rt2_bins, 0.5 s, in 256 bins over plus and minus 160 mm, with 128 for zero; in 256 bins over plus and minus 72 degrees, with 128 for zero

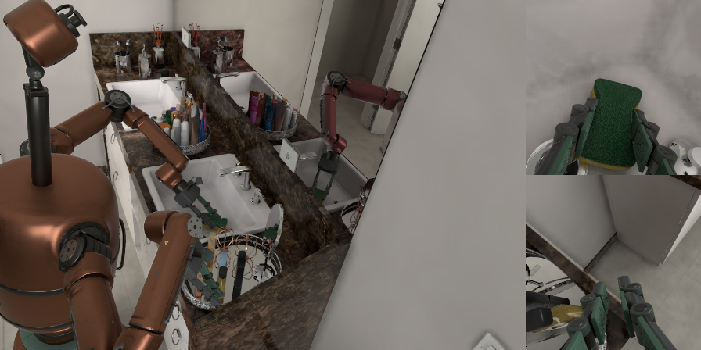R 299 -504 1043, 33 -41 -85, -78 -63 0, 16. L 606 -78 816, 43 -64 -64, -83 -56 0, 42. Camera -123 -1010 1982, 58 55 -61, 75 -64 13

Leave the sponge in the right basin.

0 128 128 128 128 128 128 225 128 128 128 128 128 128 117
